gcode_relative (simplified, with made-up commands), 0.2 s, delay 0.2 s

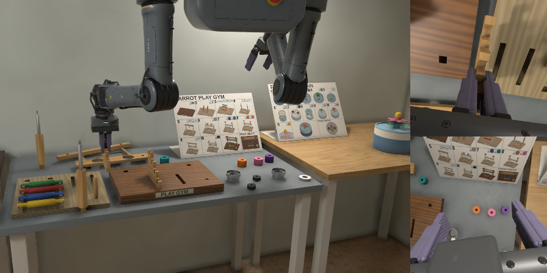R 409 -257 435, 47 17 -87, 34 -94 0, 94. L 344 371 139, 1 0 -100, -4 100 0, 12. Base. Camera -1145 481 615, 91 -30 -28, -31 -95 3

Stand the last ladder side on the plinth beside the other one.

T2 G91 G1 X-14.3 Y-38.7 Z24.3 A0.0 B0.0 C0.0 S0.0
